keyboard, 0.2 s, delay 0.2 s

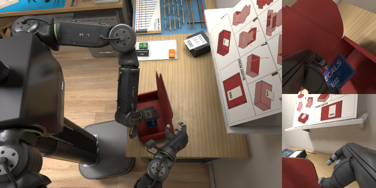R 60 671 182, -10 57 81, 98 -11 19, 19, tips 13 17 104, 13 61 105, 5 37 62, -8 34 56, -18 33 50. L -36 830 268, -5 96 26, -98 0 -17, 31, tips 12 -9 105, 12 -67 105, 5 -38 53, -8 -35 47, -18 -35 43. Base. Camera 1723, -9 90 43, 99 10 0

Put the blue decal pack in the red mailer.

L> d1 f24 s3 x15
